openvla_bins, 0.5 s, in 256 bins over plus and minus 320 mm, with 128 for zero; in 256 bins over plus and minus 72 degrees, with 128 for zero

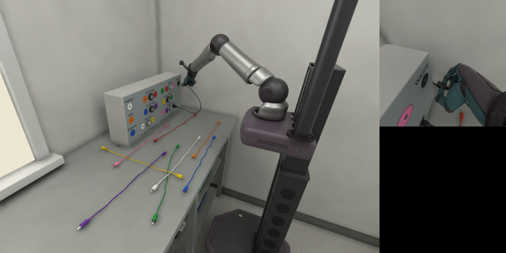R -43 -307 1485, -52 62 59, 44 -39 81, 3, tips 21 34 106, 18 58 107, 6 45 63, -10 43 55, -22 42 50. Base. Camera 1455, 4 -89 -45

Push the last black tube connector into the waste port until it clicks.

125 127 128 128 128 128 0 128 128 128 128 128 128 128 128 128 128 128 128 128 128 128 128 128 128
